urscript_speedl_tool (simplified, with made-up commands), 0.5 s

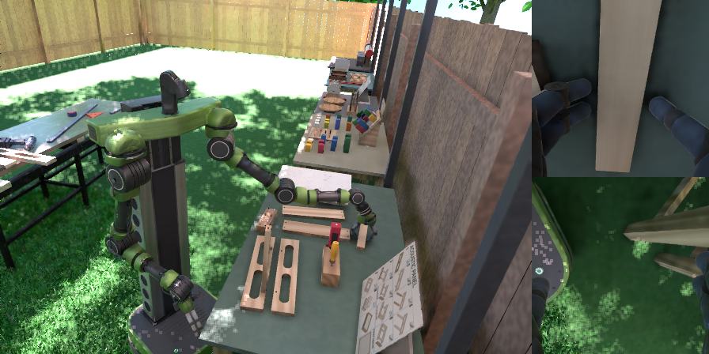R -239 1277 1061, 31 94 -15, 48 -29 -82, 126, tips 0 -75 146, 12 74 147, -12 74 147. L 552 1068 1454, 0 100 0, 95 0 -32, 52, tips 0 35 145, 12 -34 147, -12 -34 146. Base. Camera 1867, 3 46 89, 100 -6 0

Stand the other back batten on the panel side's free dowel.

right: speedl(in_tool([0.000, 0.000, 0.000, 0.00, 0.00, 0.00]), a=5)
right: rq_move(0)
right: set_thumb([0.000, 0.000, 0.000])
right: set_index([0.000, 0.000, 0.000])
right: set_middle([0.000, 0.000, 0.000])
left: speedl(in_tool([0.001, -0.001, 0.000, 0.01, 0.00, 0.00]), a=5)
left: rq_move(160)
left: set_thumb([0.000, -0.010, 0.000])
left: set_index([0.000, 0.008, -0.001])
left: set_middle([0.000, 0.008, 0.000])
set_base([0.000, 0.000, 0.000])
